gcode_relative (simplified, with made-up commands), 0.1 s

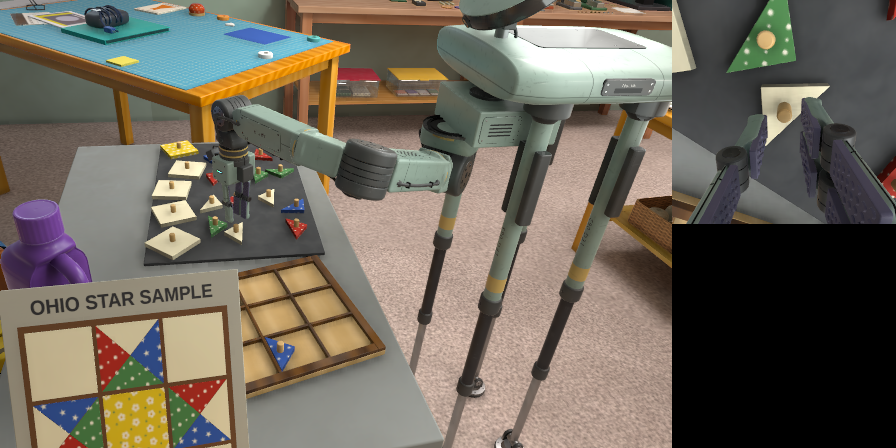R 703 -87 76, 0 0 -100, -81 -59 0, 24. Base. Camera 798 1024 750, -25 -81 -53, -96 25 7

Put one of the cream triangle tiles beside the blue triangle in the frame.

G91 G1 X1.0 Y-0.1 Z-7.0
